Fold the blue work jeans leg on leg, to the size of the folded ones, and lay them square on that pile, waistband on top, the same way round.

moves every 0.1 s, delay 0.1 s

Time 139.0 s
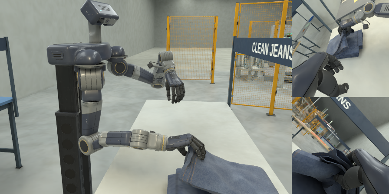C514 R549611458571570487571430507010t517535624i523560627m506559627r487554621l473551609e437615507 L534575547500600500465500594037t515479624i521427626m504427626r488427622l472425609e521566637

R483517502497497498500
R489510501499498499500
hold
hold
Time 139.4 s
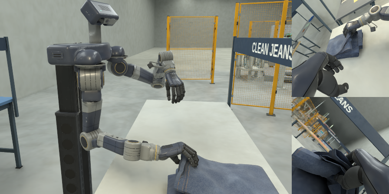C514 R544617458573567488568428512009t517535624i523560627m506559627r487554621l473551609e436614512 L534575547500600500465500594037t515479624i521427626m504427626r488427622l472425609e521566637

R498499501500500500500
hold
hold
hold
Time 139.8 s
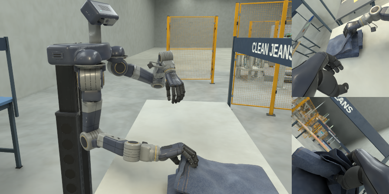C514 R544617458573567488568428512009t517535624i523560627m506559627r487554621l473551609e436614513 L534575547500600500465500594037t515479624i521427626m504427626r488427622l472425609e521566637

hold
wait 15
R499495498498498500500
R499493496496496500500
R499493496495496501500
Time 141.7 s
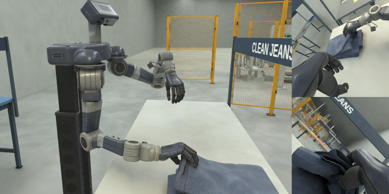C514 R544616457573567488568428516009t518535624i523560627m506559627r487554621l473551609e437614510 L534575547500600500465500594037t515479624i521427626m504427626r488427622l472425609e521566637

R499493495495496501500
R499492496496496500500
R498493495496496500500
R497495493495496500500
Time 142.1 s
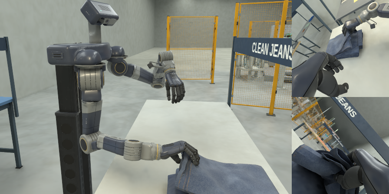C514 R544614455573567488567430525009t518535624i523560627m506559627r488553621l473551609e438615505 L534575547500600500465500594037t515479624i521427626m504427626r488427622l472425609e521566637

R497497490495496500500
R496499489496496500500
R495501490497497499500
R494507494499500498500
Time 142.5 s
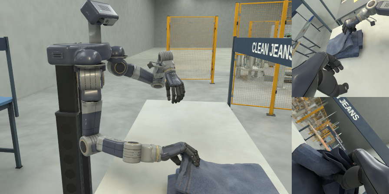C514 R543614451574566488566432533009t519535624i523560627m506559627r488553620l473551609e439615500 L534575547500600500465500594037t515479624i521427626m504427626r488427622l472425609e521566637

R492512499502502498500
R492513503503503498500
R494512505504504498500
R495510507504504498500
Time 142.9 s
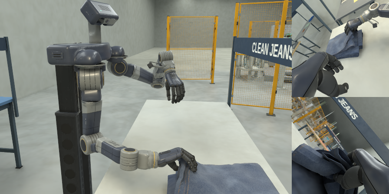C514 R541620451576564488565429527009t518535624i523560627m506559627r488553620l473551609e438615506 L534575547500600500465500594037t515479624i521427626m504427626r488427622l472425609e521566637

R495509508504504498500
R496509508504504497500
R496509508505504497500
R496507508505504498500
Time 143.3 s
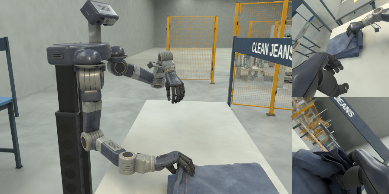C514 R540624454578562487563425518009t518535624i523560627m506559627r487553620l473551609e437614513 L534575547500600500465500594037t515479624i521427626m504427626r488427622l472425609e521566637

R496506508504503499500
R497506508505503499500e501497513
R497506507505504498500
R498506507505504498500
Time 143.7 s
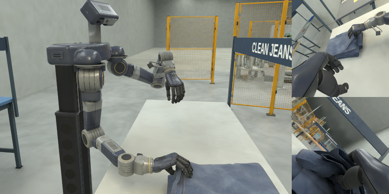C514 R539627457578561487562422509009t517535624i523560627m506559627r487554621l473551609e437613519 L534575547500600500465500594037t515479624i521427626m504427626r488427622l472425609e521566637

R498506508505503499500
R497505508505503499500
R497505508504503498500
R498503506503502499500
